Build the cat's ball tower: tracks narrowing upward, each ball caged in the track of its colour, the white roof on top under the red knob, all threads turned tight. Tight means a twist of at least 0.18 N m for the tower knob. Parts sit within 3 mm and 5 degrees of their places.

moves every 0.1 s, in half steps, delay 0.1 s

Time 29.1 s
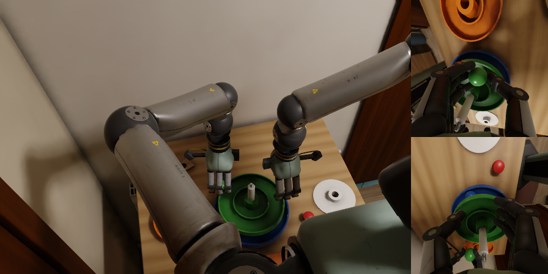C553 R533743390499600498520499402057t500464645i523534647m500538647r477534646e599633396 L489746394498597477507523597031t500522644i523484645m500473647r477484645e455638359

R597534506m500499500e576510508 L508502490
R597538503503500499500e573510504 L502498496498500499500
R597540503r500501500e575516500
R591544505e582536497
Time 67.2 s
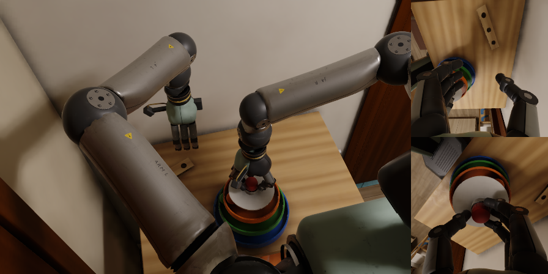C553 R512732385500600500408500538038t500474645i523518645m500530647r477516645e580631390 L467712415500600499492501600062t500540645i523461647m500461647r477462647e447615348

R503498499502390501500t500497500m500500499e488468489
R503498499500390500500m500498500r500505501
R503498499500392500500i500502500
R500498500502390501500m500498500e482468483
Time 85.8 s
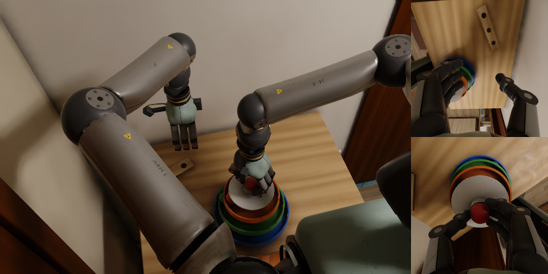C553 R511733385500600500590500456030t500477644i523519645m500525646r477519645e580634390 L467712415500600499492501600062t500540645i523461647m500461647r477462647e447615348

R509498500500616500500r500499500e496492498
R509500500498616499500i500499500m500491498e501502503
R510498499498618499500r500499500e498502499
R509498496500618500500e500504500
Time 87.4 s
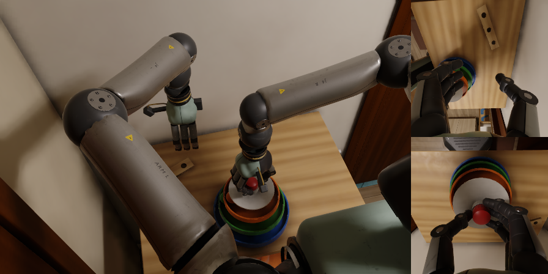C553 R513733385500600500404500474029t500480644i523514644m500527647r477516645e581634390 L467712415500600499492501600062t500540645i523461647m500461647r477462647e447616348

R502500501502508501500t500523490i500495499m500477493r500490497e495488497
R500500500500530500500m500476493e495498497
R498500499500560500500e495506497
R498498499500574500500e495502497
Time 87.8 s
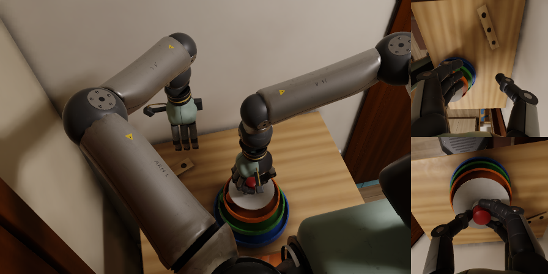C553 R513733385500600500400500490029t500480644i523508642m500527647r477516645e581632390 L467712414500600499492501600062t500540645i523461647m500461647r477462647e447615348

R497498501500576500500
R497500501500568500500e497510501
R497500501500558500500e491494495
R497500501502536501500
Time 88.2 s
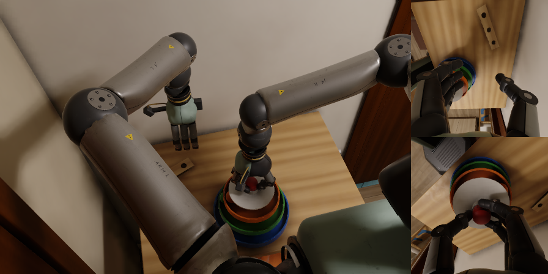C553 R513733385500600500409500541029t500480644i523507642m500527648r477513645e580633390 L467712415500600499492501600062t500540645i523461647m500461647r477462647e447615348

Rm500475492r500495498
R497498501500504500500
hold
hold
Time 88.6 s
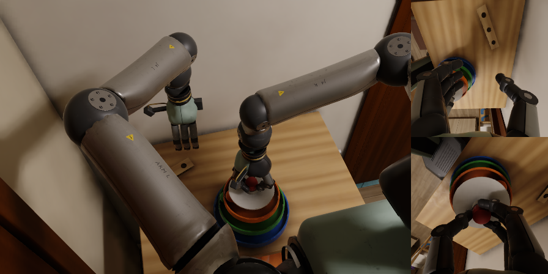C553 R513733385500600500413500550029t500480644i523506642m500526648r477512644e580632390 L467712415500600499492501600062t500540645i523461647m500461647r477462647e447616348

hold
hold
hold
hold
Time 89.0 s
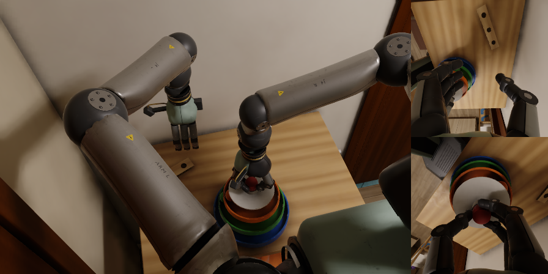C553 R513733385501600500414500550029t500480644i523507642m500526648r477512644e580632390 L467712415500600499492501600062t500540645i523461647m500461647r477462647e447616348

hold
hold
Rr500497499
hold
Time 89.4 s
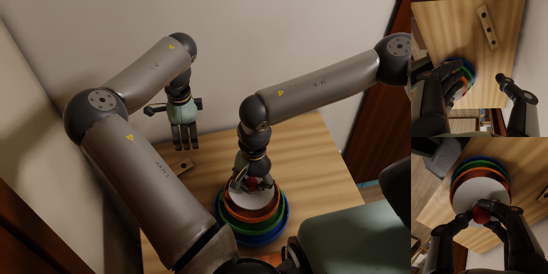C553 R513733385501600500414501550029t500480644i523507642m500527648r477512644e580632390 L467712415500600499492501600062t500540645i523461647m500461647r477462647e447616348

hold
hold
hold
hold
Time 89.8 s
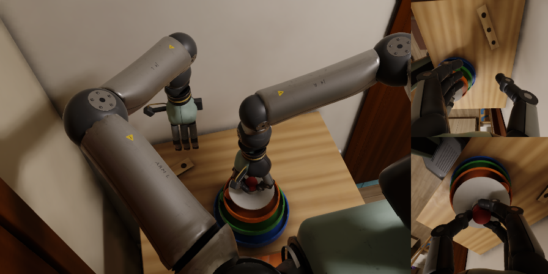C553 R513733385501600500414501551029t500480644i523507642m500527648r477512644e580632390 L467712415500600499492501600062t500540645i523461647m500461647r477462647e447616348

hold
hold
hold
hold
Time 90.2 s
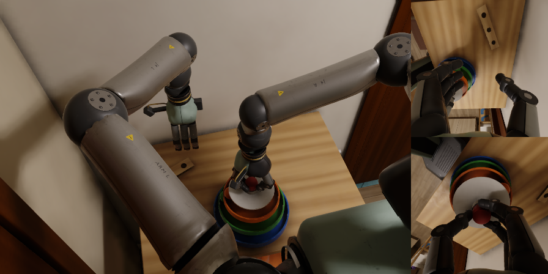C553 R513733385501600500414500551029t500480644i523507642m500527648r477512644e580632390 L467712415500600499492501600062t500540645i523461647m500461647r477462647e447616348

hold
hold
hold
hold
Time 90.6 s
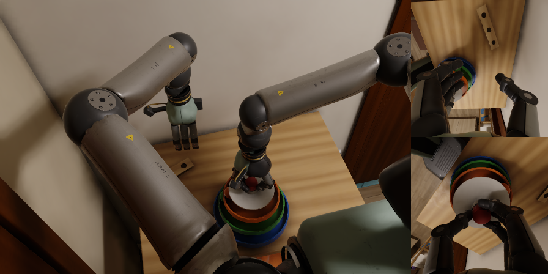C553 R513733385501600500414500551029t500480644i523507642m500527648r477512644e580632390 L467712415500600499492501600062t500540645i523461647m500461647r477462647e447616348

hold
hold
hold
hold
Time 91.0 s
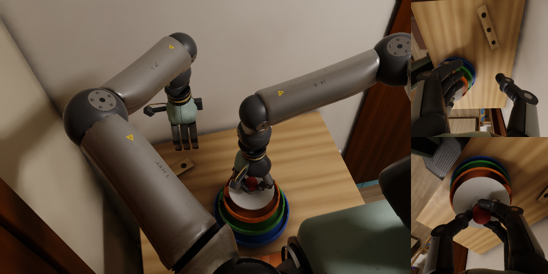C553 R513733385501600500414500551029t500480644i523507642m500527648r477512644e580632390 L467712415500600499492501600062t500540645i523461647m500461647r477462647e447616348

hold
hold
Ri500500499m500475491
hold
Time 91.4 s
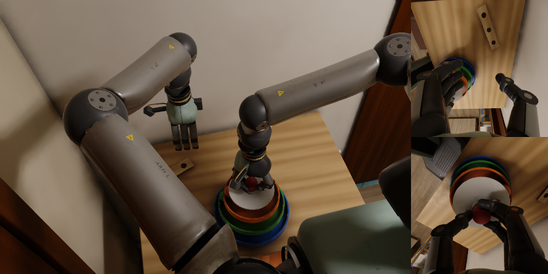C553 R513733385501600500414500551029t500480644i523507642m500527648r477512644e580632390 L467712415500600499492501600062t500540645i523461647m500461647r477462647e447616348

hold
hold
hold
hold
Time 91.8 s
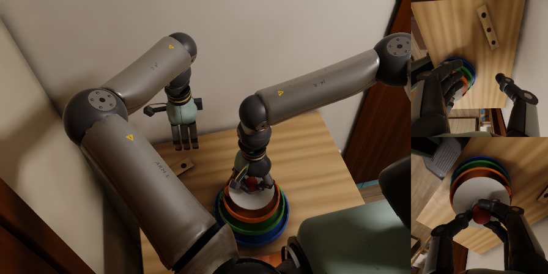C553 R513733385501600500414501551029t500480644i523507642m500526647r477512644e580632390 L467712415500600499492501600062t500540645i523461647m500461647r477462647e447616348

hold
hold
hold
R497498501501498503500t500515495m500483495r500499500
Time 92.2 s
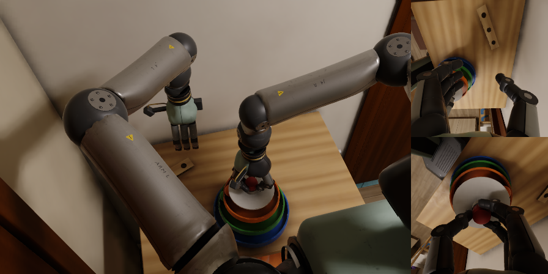C553 R513733385501600500414501551029t500480644i523507642m500526647r477512644e580632390 L467712415500600499492501600062t500540645i523461647m500461647r477462647e447616348

R497498501501496503500t500504499m500496499
R497498501500496500500t500499500m500501500r500501500
Ri500501500
R498498499t500500499i500502500m500501500r500502500
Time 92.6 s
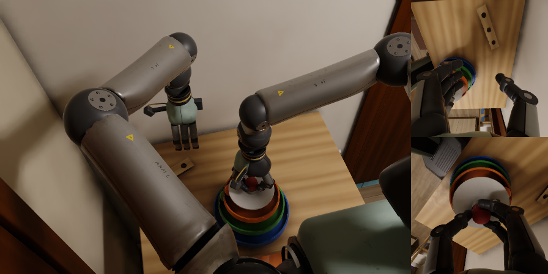C553 R512733385501600500413501549032t500478645i523507642m500528648r477512644e580632390 L467712415500600499492501600062t500540645i523461647m500461647r477462647e447616348

Rt500500499i500503500m500501500
R501496498t500498500i500506501m500504500r500505501
R501492498t500493500i500517503m500506499r500515501
R501478498t500488500i500522504m500508499r500520501
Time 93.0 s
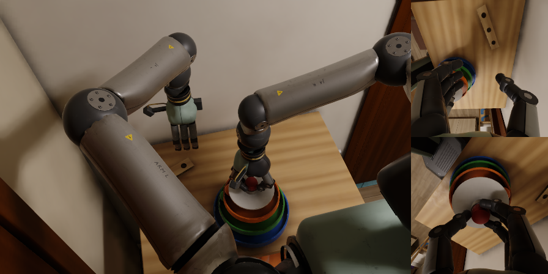C553 R512733385500600500413500549037t500475644i523510642m500530648r477515645e579632389 L467712415500600499492501600062t500540645i523461647m500461647r477462647e447616348

R505462496t500484499i500524503m500509499r500518501
R514446487t500487500i500518502m500510500r500514501e513456501
R526434478t500488500i500514501m500511500r500512501e523434499
R540430465t500493501i500509501r500509501e536436501
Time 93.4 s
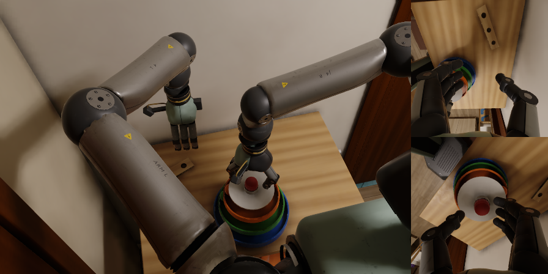C553 R513724384500600500413500549061t500461644i523536646m500540647r477535646e581626390 L467712415500600499492501600062t500540645i523461647m500461647r477462647e447615348

R553438454m500504499e544456506
R559444448m500500499e546450503
R558452450t500499500m500498500e541446495
R551462457m500498501e536460497
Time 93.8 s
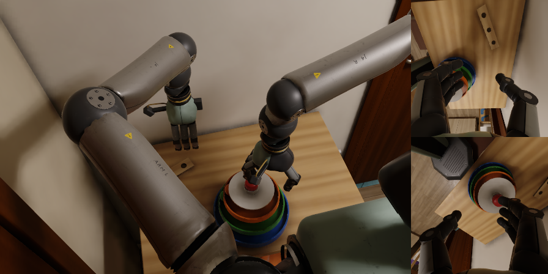C553 R524711374500600501413499549072t500456645i523542647m500545646r477542647e590613390 L467712415500600499492501600062t500540645i523461647m500461647r477462647e447615348

R540470465e530478500
R522484480m500499500e516488500
Re504498500
hold
